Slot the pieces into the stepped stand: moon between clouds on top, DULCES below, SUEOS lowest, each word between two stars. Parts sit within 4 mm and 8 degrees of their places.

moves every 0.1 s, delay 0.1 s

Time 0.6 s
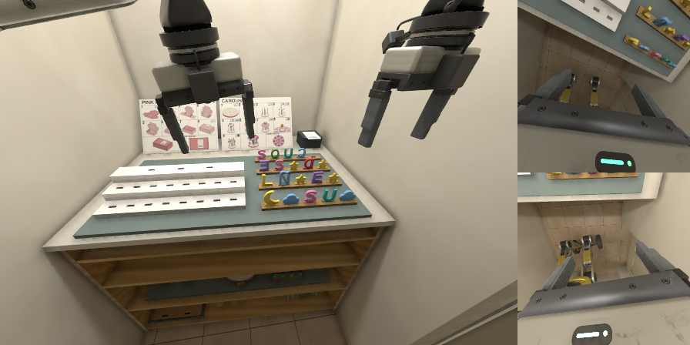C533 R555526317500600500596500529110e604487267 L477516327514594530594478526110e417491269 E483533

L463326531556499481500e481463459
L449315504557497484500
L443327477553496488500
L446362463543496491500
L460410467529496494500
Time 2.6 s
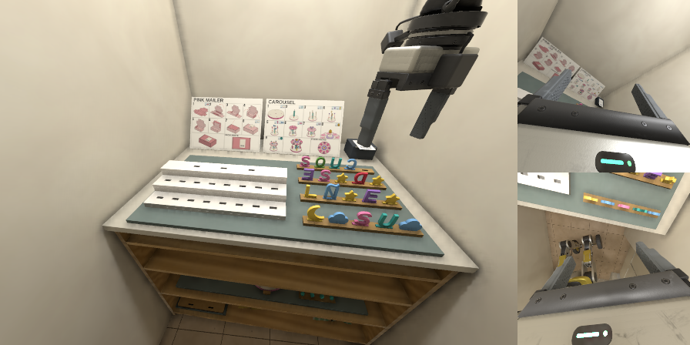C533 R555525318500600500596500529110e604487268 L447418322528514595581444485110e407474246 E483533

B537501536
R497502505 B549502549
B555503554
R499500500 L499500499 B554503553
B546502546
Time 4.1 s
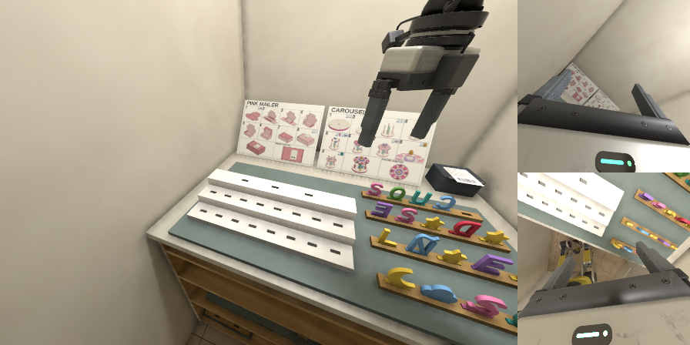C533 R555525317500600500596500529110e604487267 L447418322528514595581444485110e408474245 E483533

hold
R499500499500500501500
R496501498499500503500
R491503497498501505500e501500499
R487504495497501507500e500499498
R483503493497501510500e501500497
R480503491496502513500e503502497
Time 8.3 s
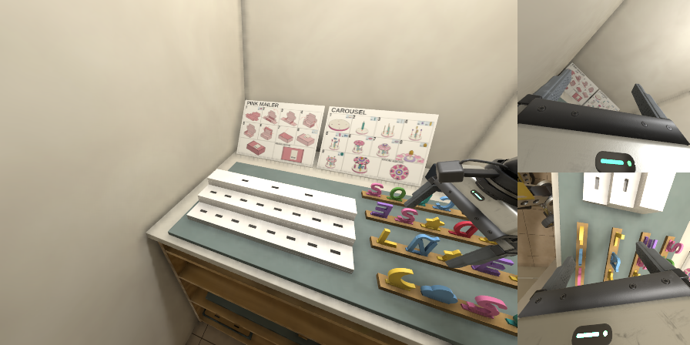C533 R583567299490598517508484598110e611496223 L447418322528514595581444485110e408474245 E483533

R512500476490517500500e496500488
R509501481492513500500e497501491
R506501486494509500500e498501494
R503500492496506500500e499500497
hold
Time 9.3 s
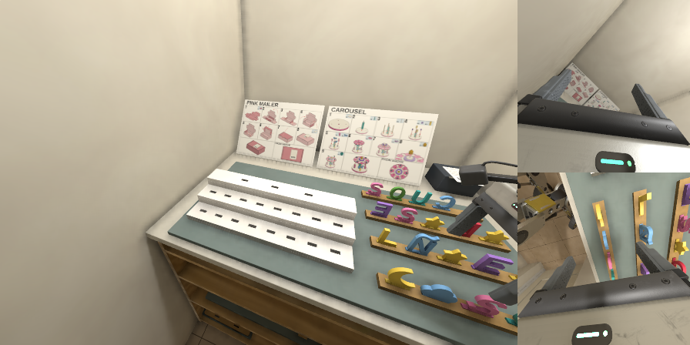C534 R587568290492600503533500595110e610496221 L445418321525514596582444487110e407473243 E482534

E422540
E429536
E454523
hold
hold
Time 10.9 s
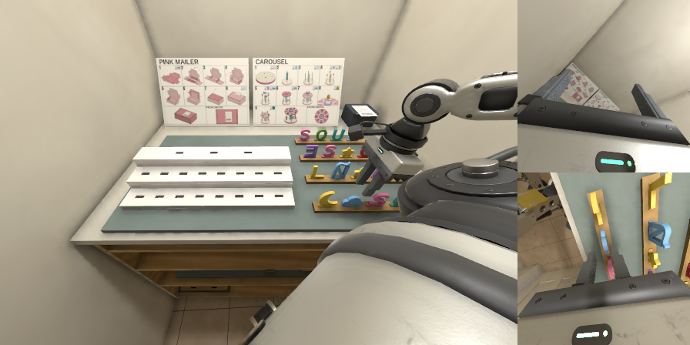C544 R562580319491600500499500600028e607497266 L416413300491514599581444515110e407469215 E462544

R501505500
R500502500
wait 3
R500500500
hold
hold
R498506502
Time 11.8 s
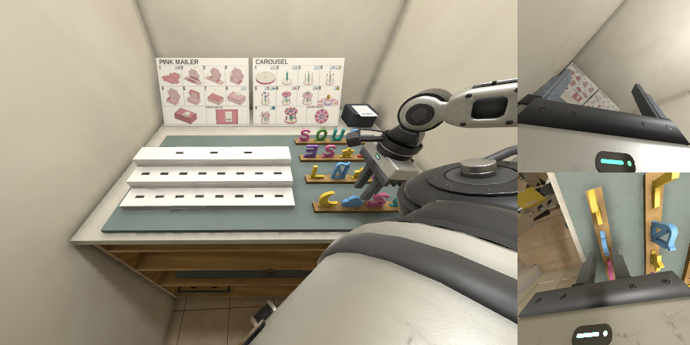C544 R562582319491600500500500600028e607497267 L416413300491514599581444515110e407469215 E462544

R496513503
R497520502
R499524500
R500521499
R500514500500500500472
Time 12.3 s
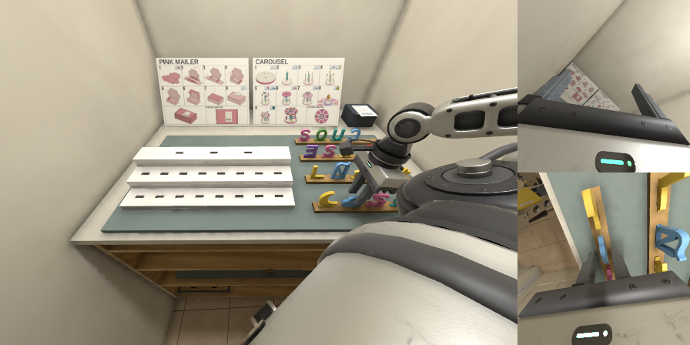C544 R561591319491600500500500600028e607499274 L416413300491514599581444515110e407469215 E462544

R500507500
hold
hold
R501499500
R501487500
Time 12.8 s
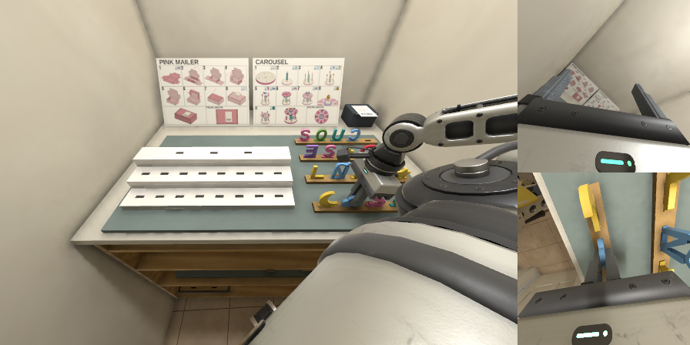C544 R561593320491600500499500600008e607499275 L416414300491514599581444515110e407469215 E462544

R500471500e501496482
R499454500
R496444501
R481447505
R464457511
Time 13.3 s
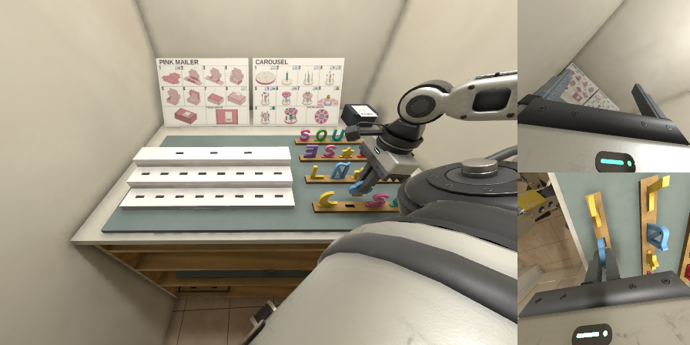C544 R560573320492600501500499600008e607496266 L416414300491514599581444515110e406469215 E462544

R451472515
R444484517
R446492516
R451497515
R457499513
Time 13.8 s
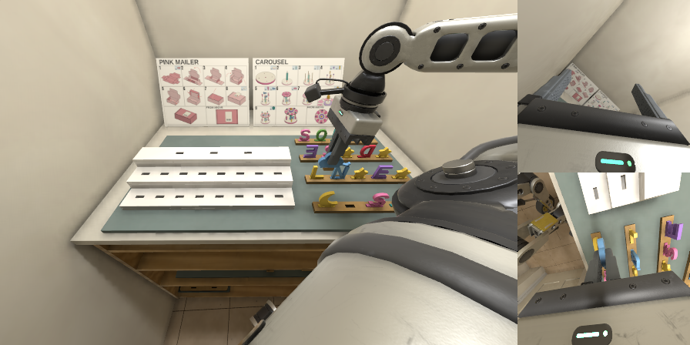C544 R534561328492600500499500600008e602506298 L416414300491514599581444515110e406469214 E462544

R467500510
R475500508e474573543
R478499507e466567536
R478499507e463546529
R477500507e469526522
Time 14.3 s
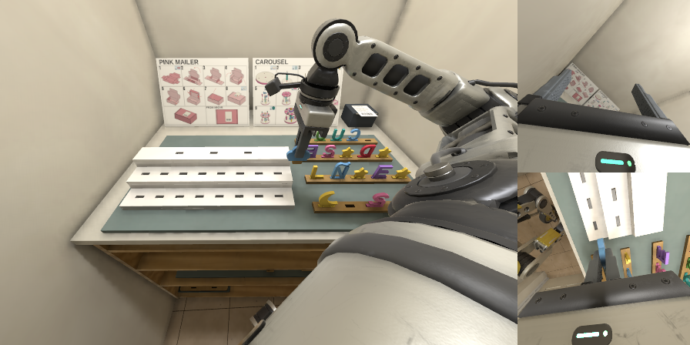C544 R519561333491600500500500600008e586537320 L416414300491514599581444515110e406469214 E462544

R465500510500500500500e460516525
R449500515e450508529
R440500517e446496528
R439499518e448485523
R440499518e451478518
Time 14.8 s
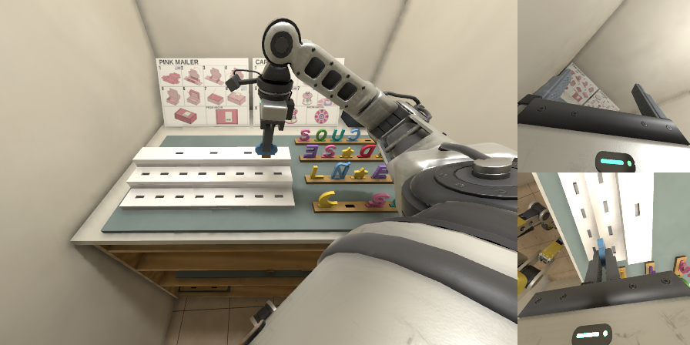C544 R495561340492600499500501600008e560538334 L415414300491514599581444515110e407469214 E462544

R440500518e454474513
R439500519e450474509
R439500519e446483504
R440500519
R440501519
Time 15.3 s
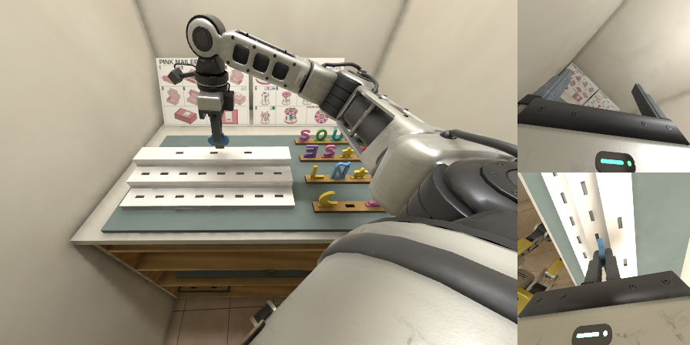C544 R463560350492600500500500600008e531528338 L416414300491514599581444515110e406469214 E462544

R442504518
R445507517
R456513514
R469518510
R483518506
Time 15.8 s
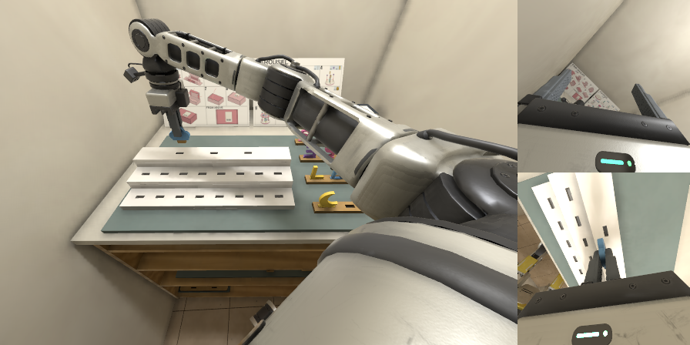C544 R436564358492600500500500600008e503525329 L415414300491514599581444515110e406469215 E462544

R493513503
R499506501
R501503500
R501502500
hold
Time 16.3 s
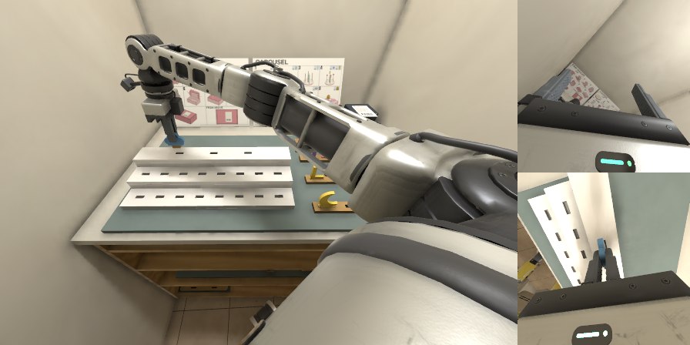C544 R433568359491600500500500600008e502526328 L416414300491514599581444515110e406469214 E462544

R500501500
hold
hold
R500502500
R499509500
R499516501
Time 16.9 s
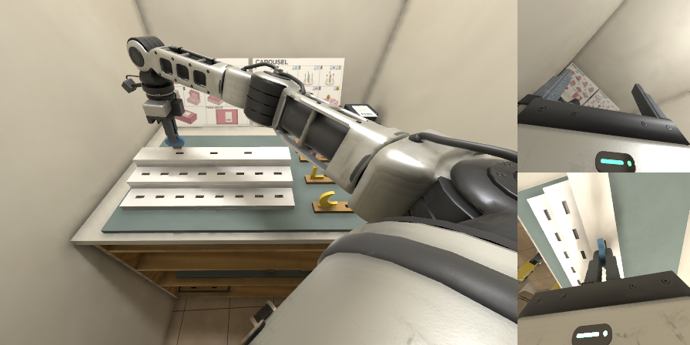C544 R433570359491600500500500600008e502527328 L416414300491514599581444515110e406469215 E462544

R500517501
R500513500
R500509500
hold
R500501500
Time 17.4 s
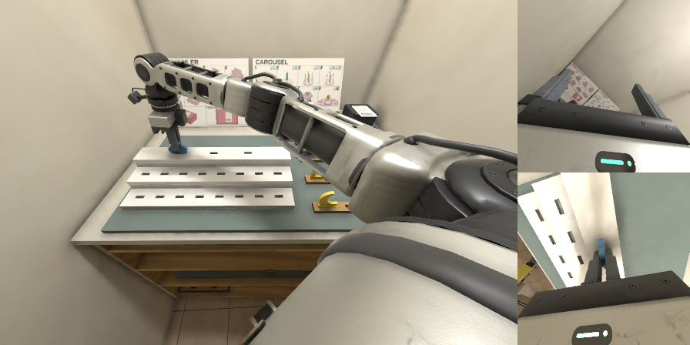C544 R433576360491600500500500600008e502530328 L416414300491514599581444515110e406469214 E462544

hold
hold
R500500500500500500520
hold
hold
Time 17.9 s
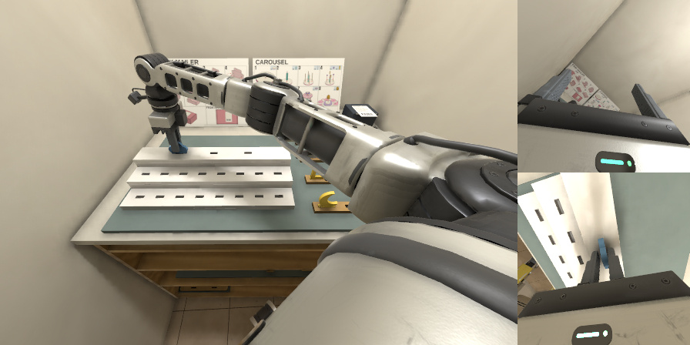C544 R433576359491600500500500600028e502530329 L416414300491514599581444515110e406469214 E462544

hold
R500498500
R502484499
R506470498
R520468493500500502500e528489515
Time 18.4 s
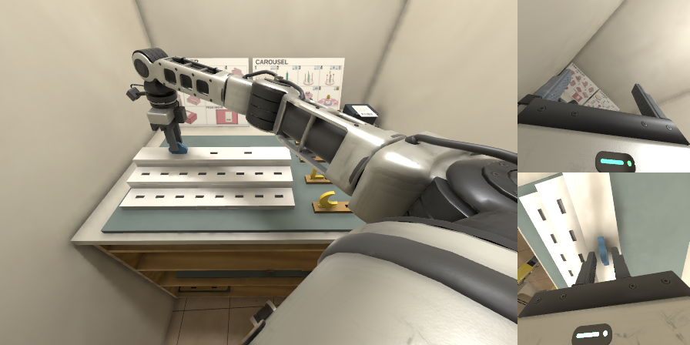C544 R434570359491600500500500600028e504528329 L416414300491514599581444515110e406469214 E462544

R534474487
R546482484500500503500
R553492481499500504500
R559501479499500504500
R562507477499500503500e571511503
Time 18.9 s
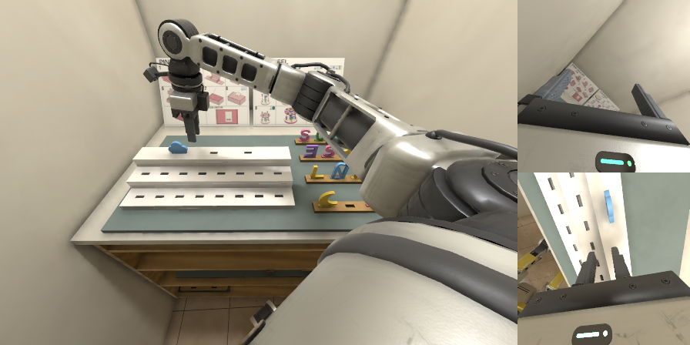C544 R458562350484599500500499600028e534530338 L416414300492514599581444515110e406469215 E462544

R563511477499500503500
R562513477499500504500
R562514477499500504500
R562515477499500504500
R562515477499500504500
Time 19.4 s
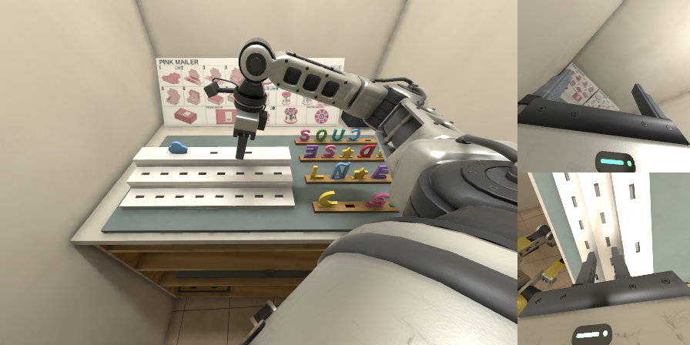C544 R491568338477597500500500600028e573533329 L416414300492514599581444515110e406469215 E462544

R562515477499500504500
R562514477500500504500
R562514477500500504500e558465429
R561513477499500504500
R559513479499500504500
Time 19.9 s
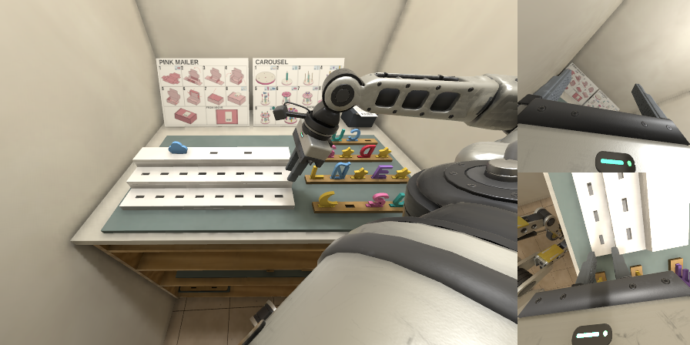C544 R523576326469595500500500600028e605518295 L416414300492514599581444515110e406469215 E462544

R552512482500500503500
R538508487500500502500
R524505492
R511503497
R503501499
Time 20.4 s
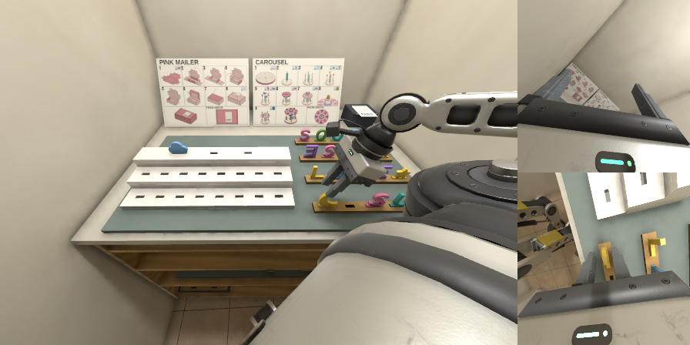C544 R541580319466594500500500600028e611510272 L416414300491514599581444515110e406469215 E462544

R500500500500500500500
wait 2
R500516501
R500531501
R500530500
R501520499500500500472
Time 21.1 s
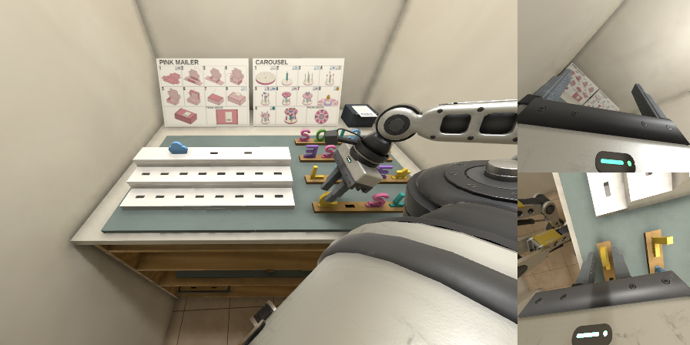C544 R541588320465594500500500600028e610510276 L416414300491514599581444515110e406469214 E462544

R500510499
R500503500
hold
R500498500
R500486500e502502491
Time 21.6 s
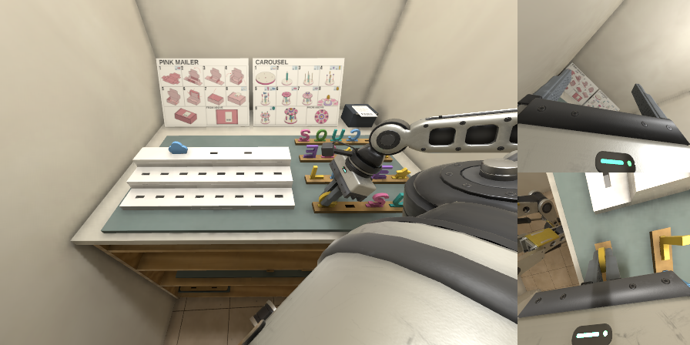C544 R541592319465594500500500600009e610510277 L416414300491514599581444515110e406469214 E462544

R500471500
R498455501
R494446503
R481448509
R467456516
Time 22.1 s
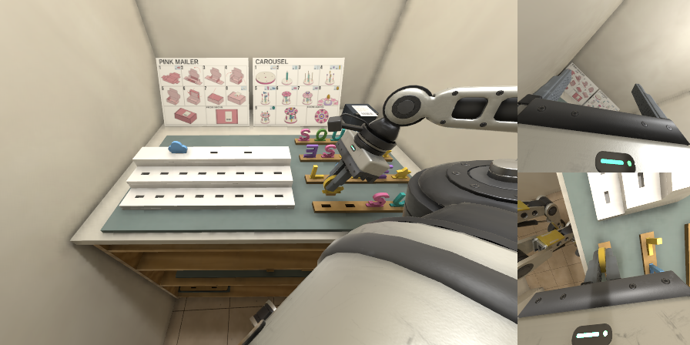C544 R539571321466594501500499600009e611510274 L416413300491514599581444515110e407469215 E462544

R454468521
R447479524
R444488526500500500500
R443493527
R443497527e447537564
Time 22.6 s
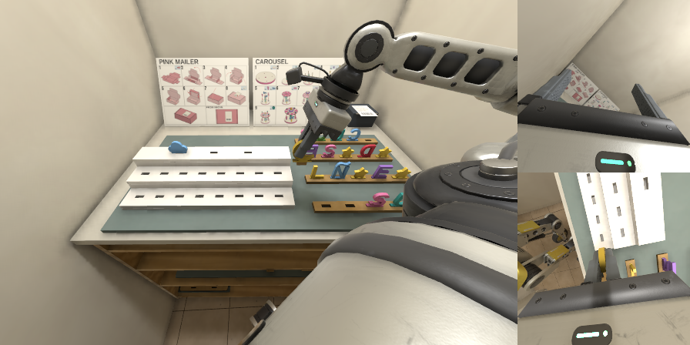C544 R514558333466594500500500600009e595524312 L416413300491514599581444515110e407469215 E462544

R443499526
R443500526
R443502526
R443502527
R443503527
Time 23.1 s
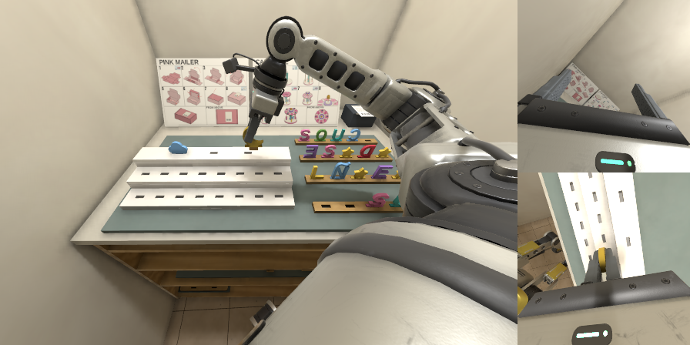C544 R484558347466594499500501600009e563536333 L416414300491514599581444515110e406469214 E462544

R445506526e446501513
R449510524
R462515518
R476519512
R489515507
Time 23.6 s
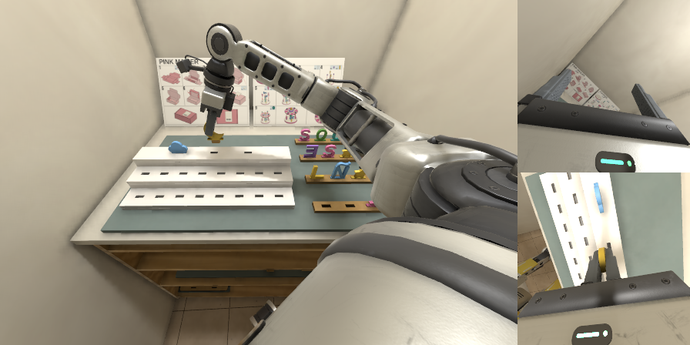C544 R459563358467594500500501600009e541538337 L416413300491514599581444515110e407469215 E462544

R497508503
R500504500
hold
R501501500
hold
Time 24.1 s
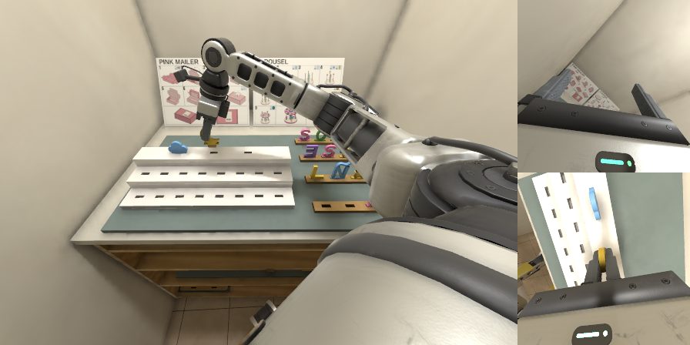C544 R457566359466594500500500600009e540539337 L416413300491514599581444515110e407469215 E462544

R500501500
hold
hold
hold
R500509500
R500517500
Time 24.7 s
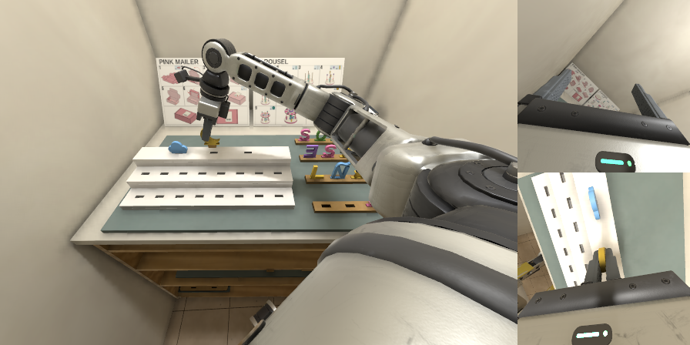C544 R457567359466594500500500600009e540539337 L416413300491514599581444515110e407469215 E462544

R500519500
R500514500
R500508500
R500504500
R500502500
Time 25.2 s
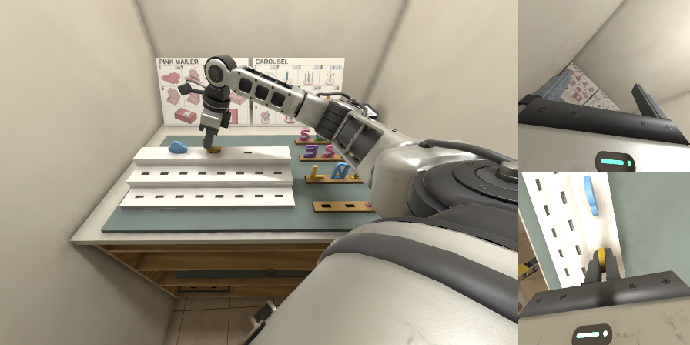C544 R457574359466594500500500600009e541542336 L416413300491514599581444515110e407469215 E462544

hold
hold
R500500500500500500519
hold
hold
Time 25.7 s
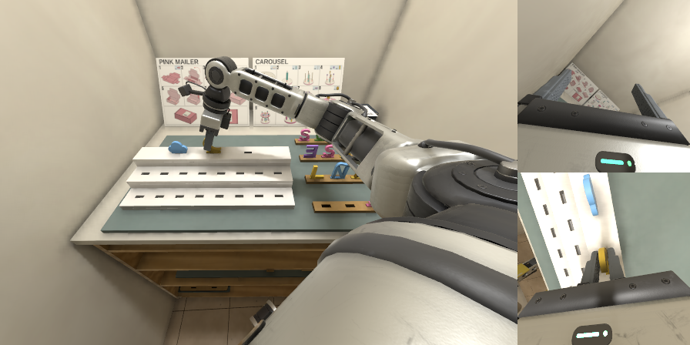C544 R457575359466594500500500600028e541542336 L416413300491514599581444515110e407469215 E462544

hold
R500497500
R501484500
R503468499
R512453497
R523446494500500499500
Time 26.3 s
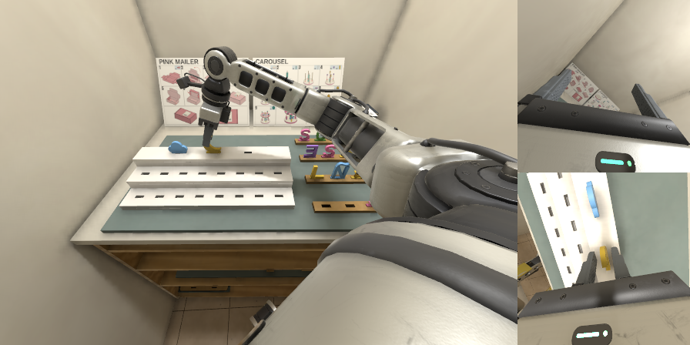C544 R458566359466594500500500600028e542538337 L416413300491514599581444515110e407469215 E462544

R539453491500500497500e524476501
R551466487500500496500e537484497
R560480485499500496500e545491493
R564492484499500496500
R566501484500500495500
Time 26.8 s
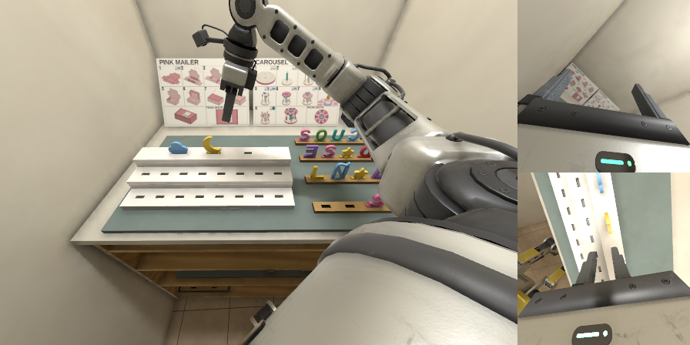C544 R483546353471596500500500600028e562530334 L415413300491514599581444515110e407469215 E462544

R566507483499500495500
R565511483499499495500
R565514484499499495500
R564517484500500495500
R563519484500500496500
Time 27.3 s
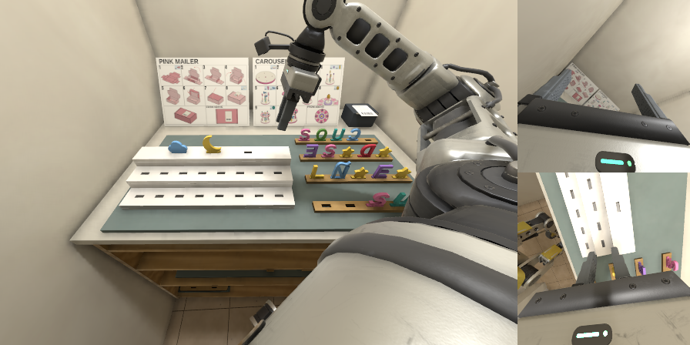C544 R517551344479598500500500600028e593525315 L416413300492514599581444515110e407469215 E462544

R563520484499500496500
R563520484499500496500
R562521484500500495500e525481439
R562521484500500495500
R562521485500500496500
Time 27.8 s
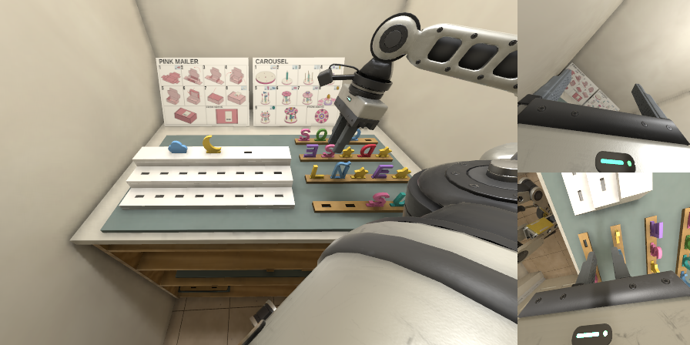C544 R551562335486599500500500600028e610513281 L416413300492514599581444515110e407469215 E462544

R563521485500500496500
R563521485500500495500
R562521484500500495500
R562520484500500496500
R562520485500500496500e498502472
